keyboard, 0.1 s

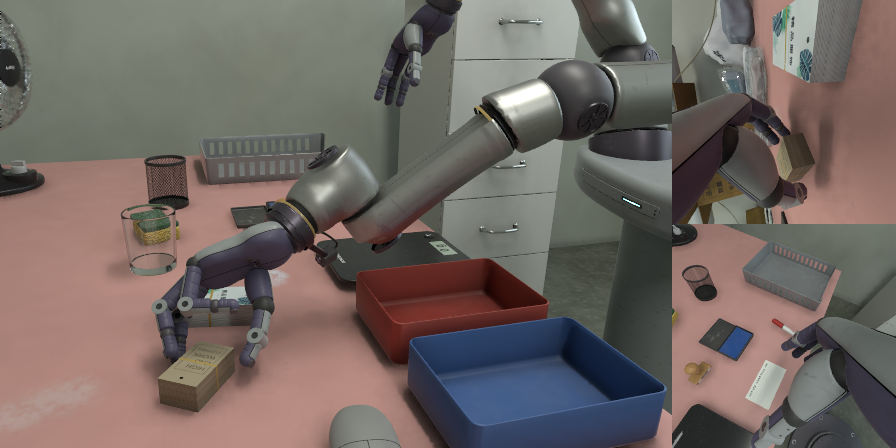R 113 118 1088, -23 88 -41, -33 33 89, 106, tips 16 -12 136, 28 115 137, 5 116 138, -18 116 134. L -131 343 567, -10 65 -76, 99 -1 -14, 64, tips 17 -12 137, 26 -92 138, 6 -93 138, -11 -31 89. Camera 373, 0 33 94, 100 -1 0

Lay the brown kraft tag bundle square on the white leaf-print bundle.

L> f2 x12
